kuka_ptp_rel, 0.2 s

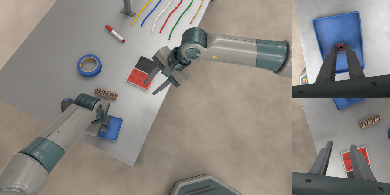R joints 95 0 -93 66 -73 65 -56, 675 203 148, 1 45 -89, 87 43 23, 42. L joints -61 132 32 97 108 -54 93, 601 422 21, 0 0 -100, 87 -50 0, 21. Torso joints 685. Camera 375 289 851, 35 -7 -93, -24 -97 -1

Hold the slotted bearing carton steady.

R: PTP_REL {A1 -1.19, A2 -1.15, A3 -0.83, A4 -0.47, A5 -1.72, A6 -4.56, A7 7.69}
L: PTP_REL {A1 1.47, A2 -1.07, A3 1.33, A4 -0.83, A5 3.96, A6 -3.00, A7 -2.53}
L: GRIP(18.0)
